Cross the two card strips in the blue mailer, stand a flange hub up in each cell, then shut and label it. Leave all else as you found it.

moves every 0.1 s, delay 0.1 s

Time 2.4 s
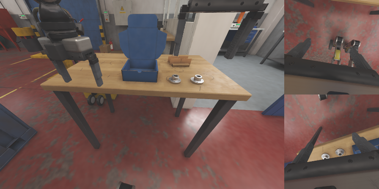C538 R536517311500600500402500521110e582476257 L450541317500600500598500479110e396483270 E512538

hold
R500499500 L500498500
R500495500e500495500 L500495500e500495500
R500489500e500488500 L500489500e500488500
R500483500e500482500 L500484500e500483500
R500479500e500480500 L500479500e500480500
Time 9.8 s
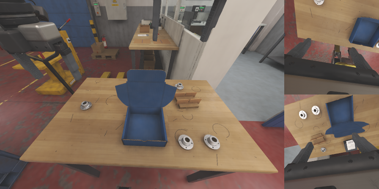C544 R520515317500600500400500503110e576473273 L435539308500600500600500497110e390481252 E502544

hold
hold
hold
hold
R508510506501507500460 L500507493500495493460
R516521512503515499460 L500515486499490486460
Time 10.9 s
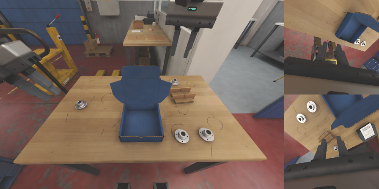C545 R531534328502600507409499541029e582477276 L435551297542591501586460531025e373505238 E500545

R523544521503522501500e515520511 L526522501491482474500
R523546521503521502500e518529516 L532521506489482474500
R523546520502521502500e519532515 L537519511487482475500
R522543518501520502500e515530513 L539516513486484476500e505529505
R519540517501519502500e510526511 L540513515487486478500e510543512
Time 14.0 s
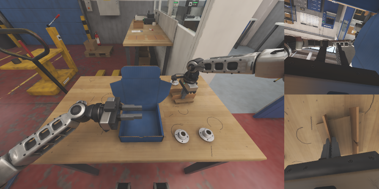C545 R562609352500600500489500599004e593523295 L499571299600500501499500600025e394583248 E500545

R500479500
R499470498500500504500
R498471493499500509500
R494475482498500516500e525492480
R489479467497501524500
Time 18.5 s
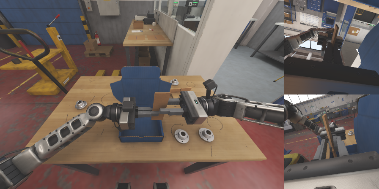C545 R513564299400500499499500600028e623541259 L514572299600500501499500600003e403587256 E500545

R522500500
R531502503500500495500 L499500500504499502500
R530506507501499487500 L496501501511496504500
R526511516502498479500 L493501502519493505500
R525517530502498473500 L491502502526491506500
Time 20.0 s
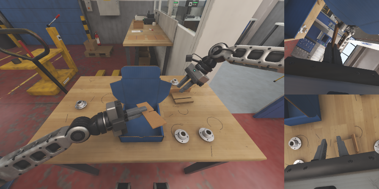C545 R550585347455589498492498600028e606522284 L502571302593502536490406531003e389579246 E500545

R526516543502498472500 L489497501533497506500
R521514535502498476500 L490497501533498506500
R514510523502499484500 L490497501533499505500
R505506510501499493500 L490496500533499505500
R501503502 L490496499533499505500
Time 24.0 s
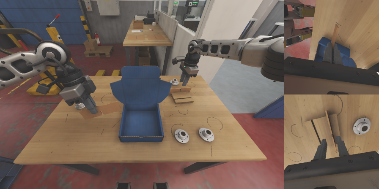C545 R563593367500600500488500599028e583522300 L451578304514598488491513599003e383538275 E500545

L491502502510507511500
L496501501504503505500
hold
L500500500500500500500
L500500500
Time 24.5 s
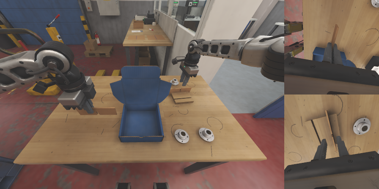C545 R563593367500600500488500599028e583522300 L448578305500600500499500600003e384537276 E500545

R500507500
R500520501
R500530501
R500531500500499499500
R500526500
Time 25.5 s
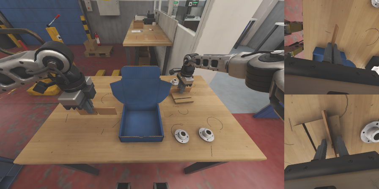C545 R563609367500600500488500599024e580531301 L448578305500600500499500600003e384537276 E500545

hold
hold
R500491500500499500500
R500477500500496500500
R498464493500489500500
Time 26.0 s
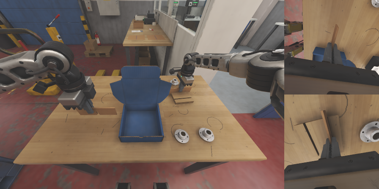C545 R563607367500600500486500599004e580530301 L448579305500600500499500600003e384537276 E500545

R496459481500479500500
R493459469500475500500e529465482
R490463461499476501500e529467478
R486469455499479500500
R483474453499482500500
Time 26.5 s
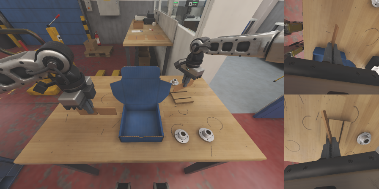C545 R559586354500600501451499587004e592515294 L448579305500600500499500600003e384538276 E500545

R481478452499484500500
R478481451499485500500
R475485451499485500500
R472489452499485500500e504488491
R468494454499485500500e497488497
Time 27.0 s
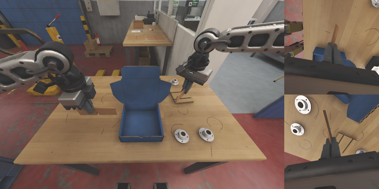C545 R548576328500600501428500569004e602506284 L448579305500600500499500600003e384538276 E500545

R463498456499485500500e490491504
R459503461499484500500e482493512
R456509468499483501500e473495518
R452515476499481501500
R450520485499480500500
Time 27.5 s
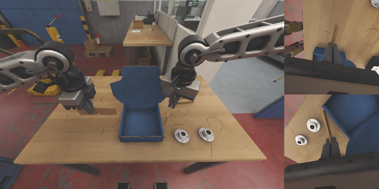C545 R527577308500600500410500545004e595501287 L448578305500600500499500600003e384537276 E500545

R450523496500479500500
R451525505500478501500
R456524510500479501500e457516519
R464521512500481501500
R477514510500487501500
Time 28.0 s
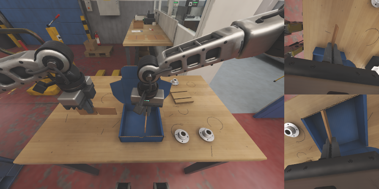C545 R502589308500600500400500507004e571507300 L448578305500600500499500600003e384537276 E500545

R490506505
R498501502501499500500
hold
hold
R501514500
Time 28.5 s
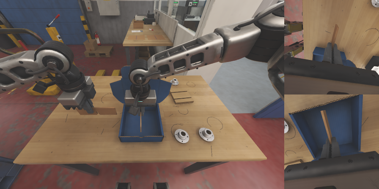C545 R497592310500600500400500499004e564511303 L448578305500600500499500600003e384537276 E500545

R501529500
R501535499
R501532499
R500526499
R500518500
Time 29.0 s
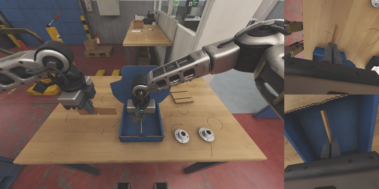C545 R498606310500600500400500499004e562518304 L448578305500600500499500600003e384537276 E500545

R500509500
R500503500500500500515
hold
hold
hold
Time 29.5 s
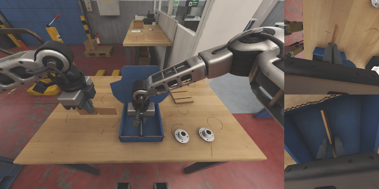C545 R498610310500600500400500499019e561521305 L448578305500600500499500600003e384537276 E500545

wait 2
R500498500
R500486500
R500473500
R501466500e506479496
R504468498e509479495
R520477493e523482492
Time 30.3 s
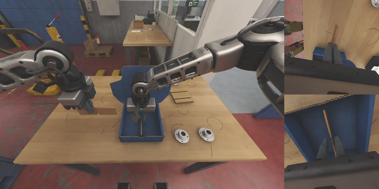C545 R498600310500600500400500499019e563515304 L448579305500600500499500600003e384537276 E500545

R537488488500500500540e537488489 L502501500500501500500e501498502
R547495485500500500540e545492486 L514501499501503501500
R549499484499500500537e546495483 L527502499502506502500
R549502484499500500500e546497479 L540507499502507501500
R549502484 L548511500502506500500
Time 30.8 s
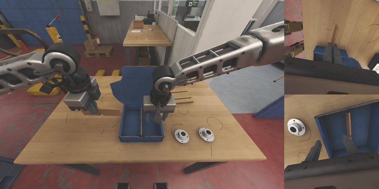C545 R516594304500600500400500499061e582509297 L454579305499600501504499600003e387537281 E500545

R549502484 L551516502501504500500
R547503485 L550518504500501499500
R540504487 L549519508499497499500
R531504490e530514474 L547519510498495498500
R517503494e518513485 L539521510499493498500
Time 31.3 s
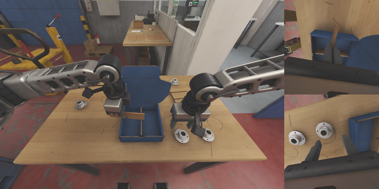C545 R541595295499600500400499499061e606511282 L479587306499600502508498600003e409543297 E500545

R506501498 L528521509499493499500
L514513506
L504505502
L500500500
L500500500500499500500
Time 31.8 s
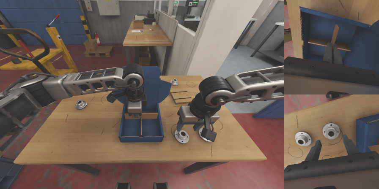C545 R545596294500600500400500499061e611515277 L492595310500600500500500600003e421548300 E500545

hold
L500500500500500500500
hold
L500506500
L500511500
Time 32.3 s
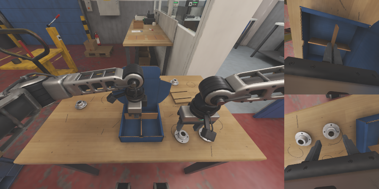C545 R545596294500600500400500499061e611515278 L492595310500600500499500600003e421548301 E500545

L500511500
L500507500
L500505500
L500505500
L500505500
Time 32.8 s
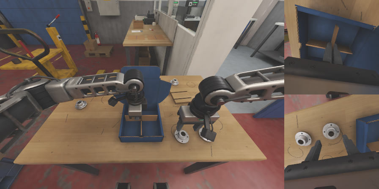C545 R545596294500600500400500499061e611515278 L492600310500600500499500600003e421550300 E500545

L500505500
L500505500
L500506500
L500506500
L500506500
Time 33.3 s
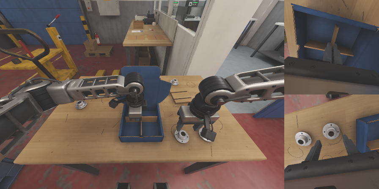C545 R545596294500600500400500499061e611515278 L492603310500600500499500600003e421551300 E500545

L500508500
L500510500
L500512500
L500511500
L500507500
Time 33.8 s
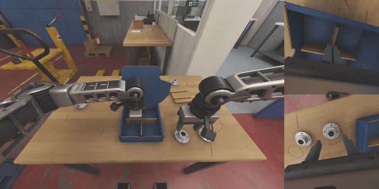C545 R545596294500600500400500499061e611515278 L492608310500600500499500600003e421553299 E500545

hold
hold
R501514500 L500501500500500500515
R502527499e498517506
R502532499e501525505
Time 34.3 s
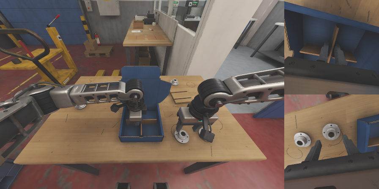C545 R546600294500600500400500499061e611516278 L492609310500600500499500600018e421554299 E500545

R502528499 L500497500
R501523500 L500485500
R500516500 L499472500
R500508500 L496466499501504501500
R500503499500500500460 L490468498502508502500
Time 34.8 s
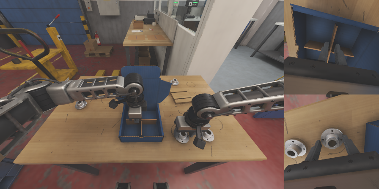C545 R546612294500600500400500499061e610525281 L492601310500600500500500600018e421551299 E500545

R500500499500500500460 L474478496503513503500
R500500500500500500460 L457490494504517504540
R500500500500500500490 L447498496503518504540
R500497500500500500490 L446502499503517504537
R500484500500500500490 L446504504502516504500
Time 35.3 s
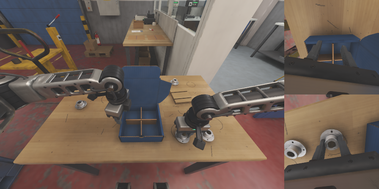C545 R546612294500600500400500499035e610525281 L473594308495600507527495596060e407544295 E500545

R497470501 L447504508502516505500
R485462502 L448504513502517505500
R471461503 L450504518501518504500
R460465505e466478527 L451504523501518504500
R454472505e458480530 L453503526501519504500
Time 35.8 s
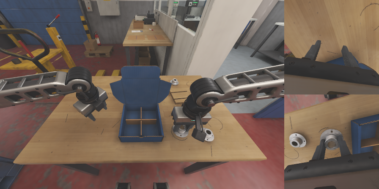C545 R538595295500600500400500499035e607518283 L445596315491599512556495583060e386540279 E500545

R450479504e455483529 L455502529501520504500
R448484504 L456501531501520504500
R446490504 L457500532501521503500
R445497504 L458499532500521503500
R445504504 L458498532500522503500
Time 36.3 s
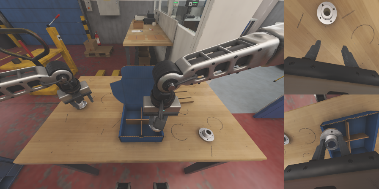C545 R511587297501600499400501499035e582510298 L422597331491598517582498557060e379537268 E500545

R447508504e446505513 L458498530501522502500
R455510504 L463498524501519501500
R466509503 L471498517501515501500
R482506502 L485498510
L495499504500503501500
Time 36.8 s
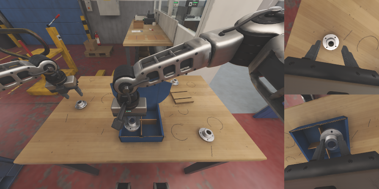C545 R488591298500600499400500499035e557514304 L403596343494598520596500528060e378536266 E500545

hold
L501500499500500500500
hold
L500500500
R500508500 L502507498
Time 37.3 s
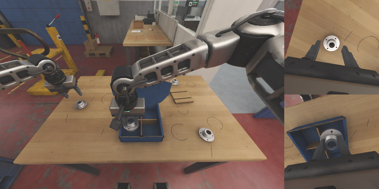C545 R487591299500600500400500499035e556514304 L403596344494598520596500527060e378536266 E500545

R500524500 L507519493
R500536500 L508528492
R500539500 L505530495
R500533500 L502526499
R500524500 L500520500
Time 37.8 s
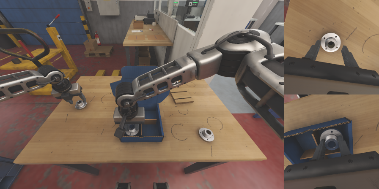C545 R487606299500600499400500499035e554522305 L405607341494598520596500527060e378539266 E500545

R500514500 L500512500
R500506499 L500505500
L500501500
hold
R500500500500500500510 L500500500500500500460
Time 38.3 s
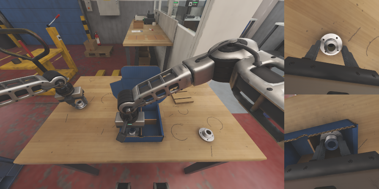C545 R487611299500600500400500499035e552526306 L405611341494598520596500527060e378541267 E500545

R500500500500500500508 L500500500500500500460
L500500500500500500460
L500500500500500500490
L500500499500500500490
L500500499500500500490
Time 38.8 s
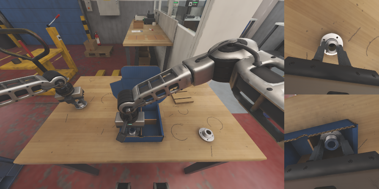C545 R487611299500600500400500499045e552526306 L405611341494598520596500527033e378541267 E500545

R500498500 L500497500
R500485500 L500485500e499491501
R500471500 L504471499
R500464500 L520470493
R504465500 L538477485
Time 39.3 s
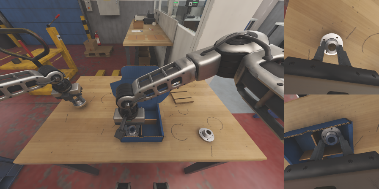C545 R487603299500600500400500499043e553523305 L407604341494598520596500527033e378538266 E500545

R521474500e523480496 L547483480
R540484499500500500518 L549485477500499500500
R552493498 L549485476
R555498498 L549485475
R555501498 L548485474
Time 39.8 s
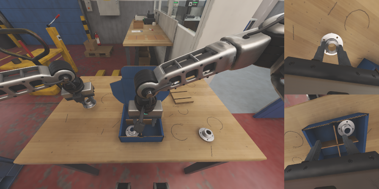C545 R504593298499600500400499499061e569514303 L431595329494598521596500528033e380536270 E500545

R555502498e552498478 L548485475
R555503498e551498473 L549485477
R554502499 L550487480
R555502498 L552491485
R555502498 L554494492
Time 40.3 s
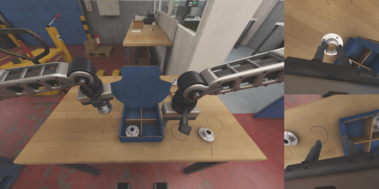C545 R533594297499600500400499499061e598514289 L457588317494598520596500528033e390536283 E500545

R555502498 L555501501
R555501499 L553506509
R554502499 L544509512500501499500
R553502498 L533508512500501499500
R546502498 L517505507
